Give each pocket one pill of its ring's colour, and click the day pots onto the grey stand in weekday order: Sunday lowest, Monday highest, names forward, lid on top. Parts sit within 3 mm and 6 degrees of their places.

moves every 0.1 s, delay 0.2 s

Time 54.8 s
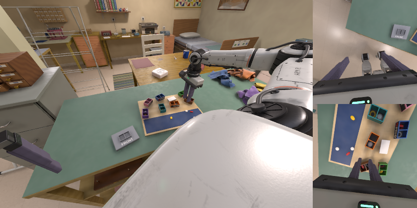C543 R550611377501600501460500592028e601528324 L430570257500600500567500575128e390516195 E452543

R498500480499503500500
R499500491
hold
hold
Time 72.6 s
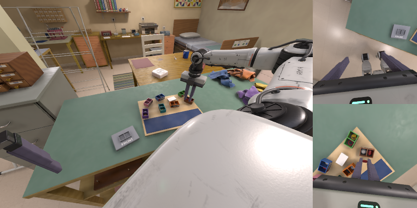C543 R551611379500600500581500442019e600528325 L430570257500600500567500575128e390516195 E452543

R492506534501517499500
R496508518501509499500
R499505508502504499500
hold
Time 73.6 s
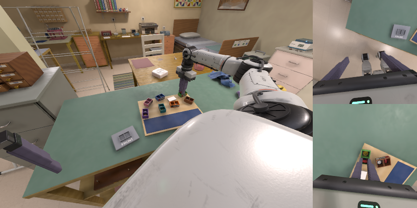C543 R546613401500600500552500415019e585543338 L430570257500600500567500575128e390516195 E452543

hold
hold
hold
hold
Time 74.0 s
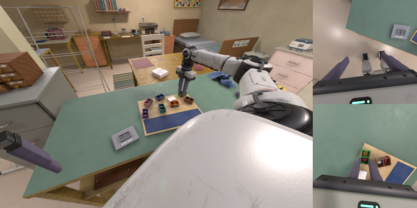C543 R546613401500600500552500415031e585543338 L430570257500600500567500575128e390516195 E452543

R500497500500499500539
R499494499500497500500
R493495495500491500500
R485497489500482500500
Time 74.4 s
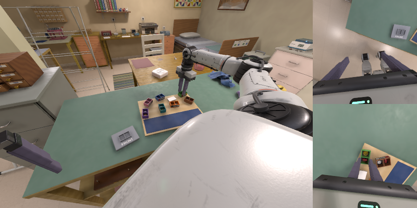C543 R546613401500600500552500415031e585543338 L430570257500600500567500575128e390516195 E452543

R476499482500472500500
R471500478500464500500
R468500476500460500500
R467500475500459500500
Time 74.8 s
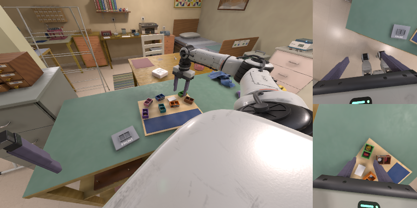C543 R540611397500600500573500432070e586543337 L430570257500600500567500575128e390516195 E452543

R467500475500459500500e494500504
R467500475499459500500e491501505
R467500475499460501500e488506506
R467501475499460501500
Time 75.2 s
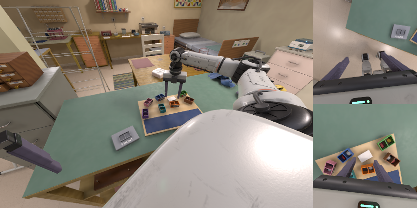C543 R525611386501600501599499488070e584544338 L430570257500600500567500575128e390516195 E452543

R468500475500459500500
R467499475500459500500
R467500475499459500500
R468501476499459500500
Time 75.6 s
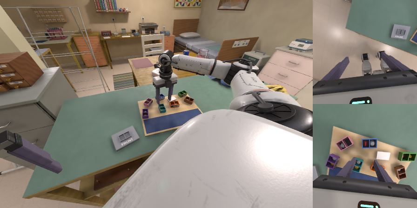C543 R511611375500600501588500548070e578547341 L430570257500600500567500575128e390516195 E452543

R467500476500460500500
R467500475500460500500
R470500477500462500500
R474500480500467501500
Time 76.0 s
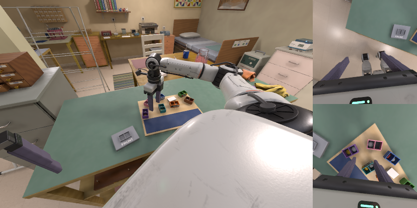C543 R496611364500600500543500590070e568551344 L430570257500600500567500575128e390516195 E452543

R482500487499478501500
R491500493499489500500
R497500497500496500500
hold
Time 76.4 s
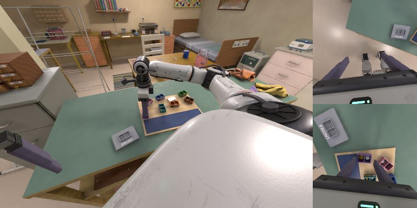C543 R485611356500600500495500600070e559554346 L430570257500600500567500575128e390516195 E452543

R500500500500500500500
hold
R500501500
R500505500
R500510501
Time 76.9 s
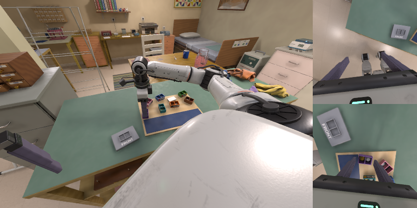C543 R484611355500600500491500600070e558554346 L430570257500600500567500575128e390516195 E452543

R500514501
R500516500
R500513500
R499508500500500500478
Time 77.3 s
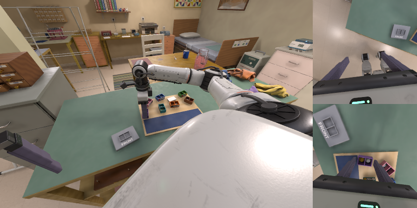C543 R484616355500600500492500600070e558556346 L430570257500600500567500575128e390516195 E452543

hold
hold
hold
hold
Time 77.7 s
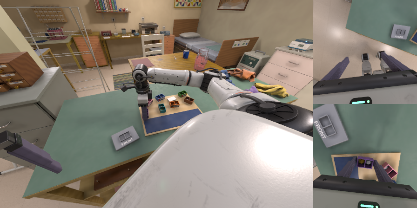C543 R484619355500600500492500600058e558557346 L430570257500600500567500575128e390516195 E452543

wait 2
R500497500
R499494497500502500500
R493486489500510500500
R486480479500518500500
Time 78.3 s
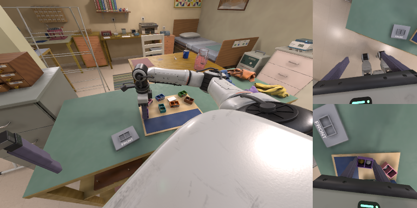C543 R484618355500600500492500600057e558557346 L430570257500600500567500575128e390516195 E452543

R479480467500527500500e478500503
R474485457500535500500e470503502
R472492453500540500500e465503501
R471497453500541500500e464501500
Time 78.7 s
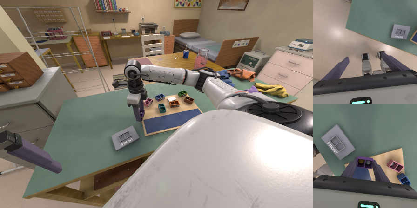C543 R478611346500600500518500598057e552556347 L430570257500600500567500575128e390516195 E452543

R473499456499538500500e464496499
R476500461499533501500e469495498
R484501474500523501500e478500497
R492502487500512500500
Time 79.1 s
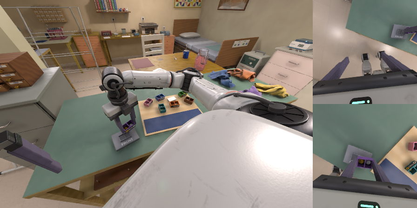C543 R466609326501600500570499572057e536557347 L430570257500600500567500575128e390516195 E452543

R497504495499505500500
R499506499
hold
hold
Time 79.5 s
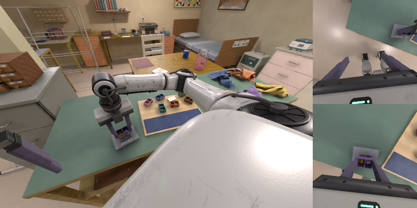C543 R461610318500600500584500554057e530557345 L430570257500600500567500575128e390516195 E452543

R500500500
hold
R500501500
R499502502
R499504503
R499505502
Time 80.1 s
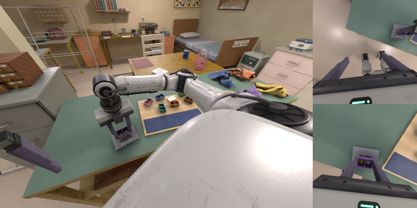C543 R461611318500600500584500554057e530557345 L430570257500600500567500575128e390516195 E452543

R499507501
R500507500
R500507500
R501508500
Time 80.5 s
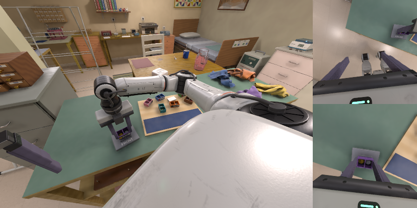C543 R461614319500600500584500554057e530558345 L430570257500600500567500575128e390516195 E452543

R501511500
R502517501500500499500
R504522501499500498500
R503518501
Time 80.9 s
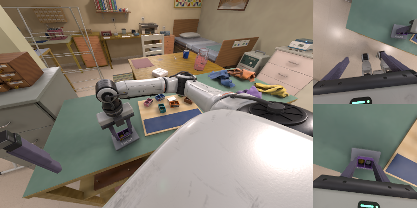C543 R461616319500600500584500554057e530560345 L430570257500600500567500575128e390516196 E452543

R502511501500500499500
R499502502500500500500
hold
hold
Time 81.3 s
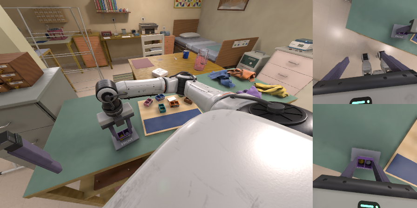C543 R461616319500600500584500554057e530560345 L430570257500600500567500575128e390516196 E452543

hold
hold
R499501501
R500500501
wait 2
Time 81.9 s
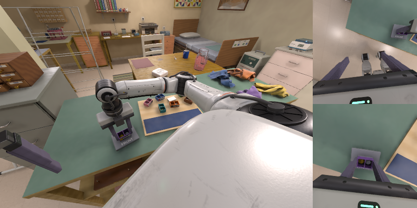C543 R461616319500600500584500554057e530560345 L430570257500600500567500575128e390516195 E452543

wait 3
R500499501
R499498502
R499497502
hold
hold
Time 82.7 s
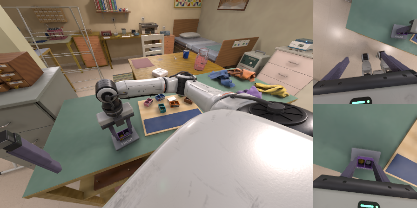C543 R461616319500600499584500554057e530560345 L430570257500600500567500575128e390516195 E452543

hold
hold
R500497500500500500513
hold
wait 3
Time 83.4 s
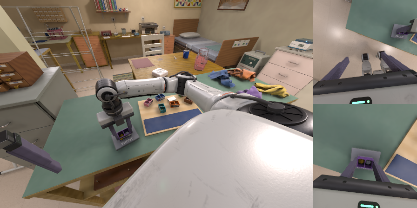C543 R461616319500600500584500554057e531559345 L431570257500600500567500575128e390516195 E452543

hold
R500499499
R500492499
R500485500
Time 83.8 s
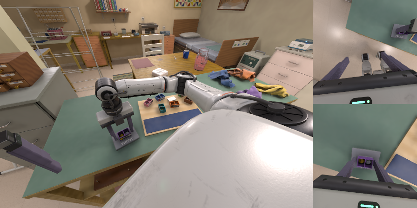C543 R461615319500600500584500554070e530559345 L430570257500600500567500575128e390516195 E452543

R501484500
R502488502
R503494506500499500500
R507499516500496500500
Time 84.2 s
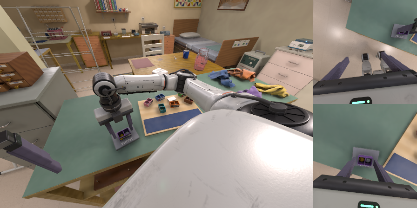C543 R461610319500600500584500554070e530557345 L430570257500600500567500575128e390516195 E452543

R513501531500493500500
R519501544500490500500
R522500551500488500500
R523501554500487500500
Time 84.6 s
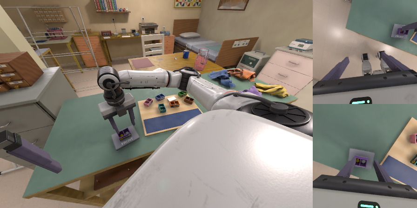C543 R464609327500600500581500559070e535555347 L430570257500600500567500575128e390516195 E452543

R523502555500487500500
R523503555500487500500
R524504555501487500500
R523504553501487500500
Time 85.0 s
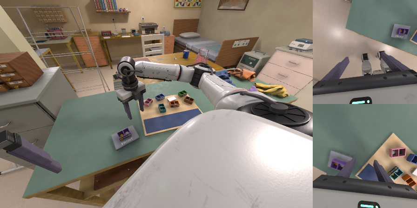C543 R474609350500600499568501573070e548552348 L430570257500600500567500575128e390516195 E452543

R521504549501488500500
R517503539501490500500
R510502523501494500500
R504501511501497500500
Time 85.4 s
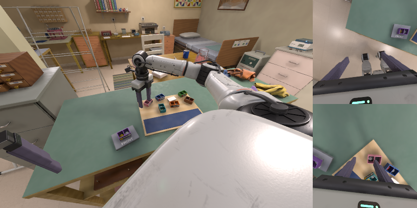C543 R484611373500600499553501585070e554550348 L430570257500600500567500575128e390516195 E452543

R501500504
hold
hold
hold
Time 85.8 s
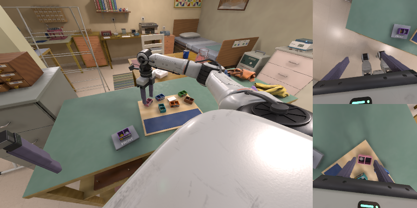C543 R487611380500600499548501588070e554550348 L430570257500600500567500575128e390516195 E452543

hold
R499500500
hold
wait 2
R500505499
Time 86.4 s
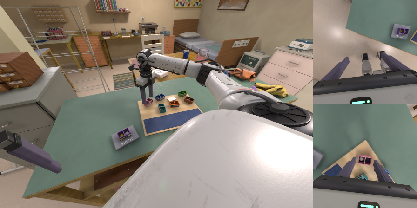C543 R487611380500600500548500588070e554550348 L430570257500600500567500575128e390516195 E452543

R500510499
R500514500
R500515500
R500512500
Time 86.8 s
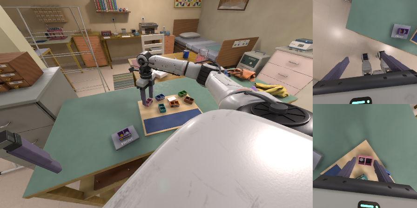C543 R487614380500600500548500588070e554550348 L430570257500600500567500575128e390516195 E452543

R500508500500500500478
R500504500
hold
hold
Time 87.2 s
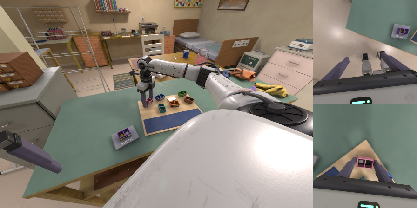C543 R487619380500600499548500588068e554552347 L430570257500600500567500575128e390516195 E452543

R500499499
R498495496500501500500
R495489490500502500500
R489478475500506500500
R483469461500509500500
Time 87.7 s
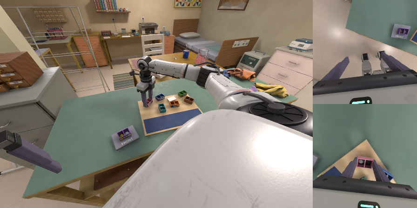C543 R486618379500600500549500587057e554552347 L430570257500600500567500575128e390516195 E452543

R479469451500511500500
R477475446499513500500e486495502
R477486445499513500500
R477495445499513500500
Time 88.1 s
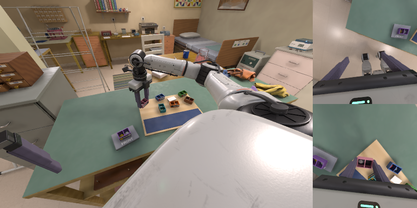C543 R480607364500600501559500581057e552550348 L430570257500600500567500575128e390516195 E452543

R477500445499513499500
R477500446499513500500
R478500449499513500500e469497498
R481500455499511500500e471493498
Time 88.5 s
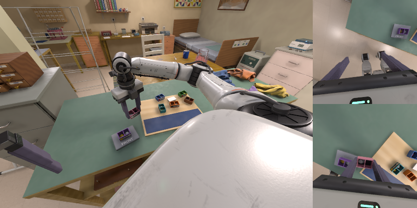C543 R469603339500600500574500568057e542551348 L430570257500600500567500575128e390516195 E452543

R487500470499507500500
R494502484499504500500
R498504495
R499506499
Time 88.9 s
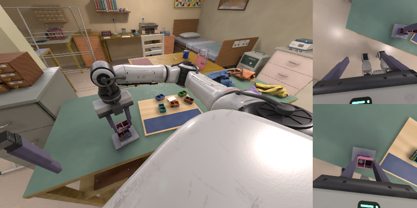C543 R461603321501600500583500555057e530550347 L431570257500600500567500575128e390516195 E452543

hold
R500502500
hold
hold
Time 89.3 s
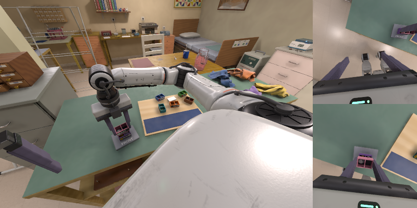C543 R461605319501600499584500554057e529551347 L430570257500600500567500575128e390516195 E452543

R499504501
R499509502501500501500
R500510501
R501508500
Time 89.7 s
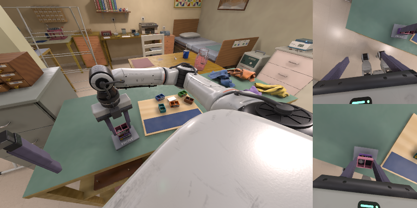C543 R461606319500600499584500554057e529552347 L430570257500600500567500575128e390516195 E452543

R500508500
R500510500500500499500
R502516500499500498500
R504522500499500498500
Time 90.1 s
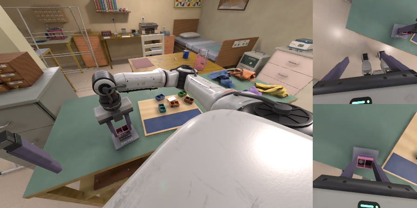C543 R461609319500600500584500554057e530554346 L430570257500600500567500575128e390516195 E452543

R503517500
R502510500500500499500
R501504500500500500500
R500500500
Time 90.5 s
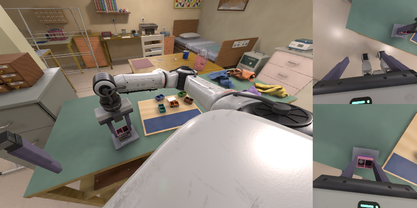C543 R460611320500600500584500554057e529554347 L430570257500600500567500575128e390516196 E452543

R499498500
R499496500
R499496500501500501500
hold
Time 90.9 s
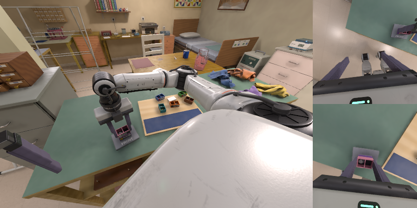C543 R461610319500600499584500554057e530554346 L430570257500600500567500575128e390516195 E452543

hold
hold
R500497500500500500513
hold
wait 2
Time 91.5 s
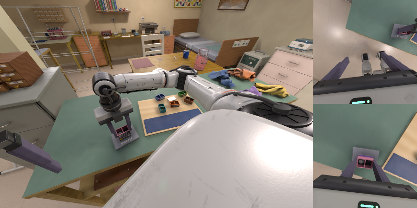C543 R461610319500600500584500554057e530554346 L430570257500600500567500575128e390516195 E452543

hold
hold
R500498500
R500491500
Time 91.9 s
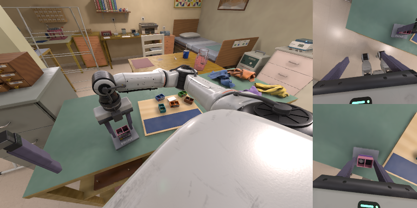C543 R460610320500600500584500554070e530554346 L430570257500600500567500575128e390516195 E452543

R500485500
R501484500
R504488505
R509494514
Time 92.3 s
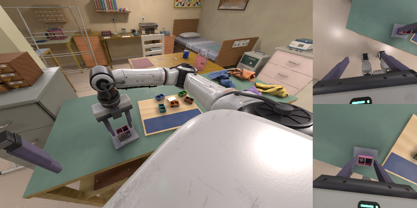C543 R460605320500600500584500554070e529552347 L430570257500600500567500575128e390516195 E452543

R516499525
R522500535
R526500541
R528501544
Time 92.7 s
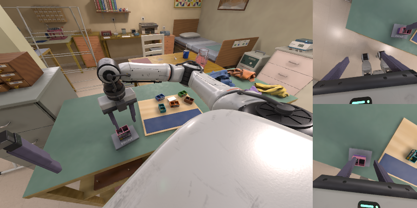C543 R466602328500600500584500554070e535550348 L430570257500600500567500575128e390516195 E452543

R528502545
R528503544500499500500
R528505544
R527507545
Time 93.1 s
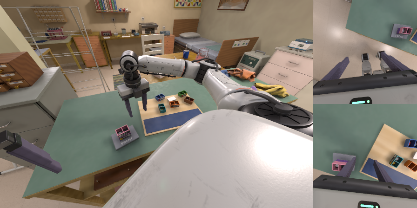C543 R478603347500600500584501554070e551548348 L430570257500600500567500575128e390516195 E452543

R527508545
R528509544
R528509544
R528508544501499500500
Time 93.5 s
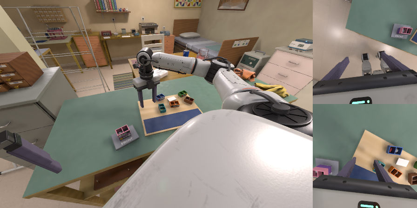C543 R490606366499600499584501555070e562547347 L430570257500600500567500575128e390516195 E452543

R527508543e506495499
R524507539
R519505531
R512504519
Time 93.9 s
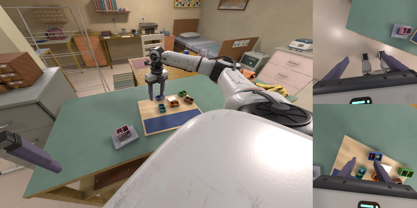C543 R502610386499600499583501556070e566546346 L430570257500600500567500575128e390516195 E452543

R506502509
R502500503
hold
hold
